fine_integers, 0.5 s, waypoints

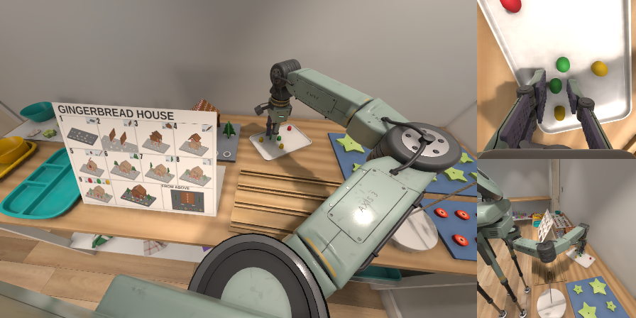R 769 -8 879, 0 0 -100, -93 -37 0, 28. Base. Head 13 50. Camera 231 17 1341, 63 14 -77, 22 -98 0
76897,-847,87899,-25988,17630,-49,2787,0,0,0,2197,8725

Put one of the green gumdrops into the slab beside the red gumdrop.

76902,-850,87972,-25987,17636,-44,1392,-1,6,-1,2194,8723
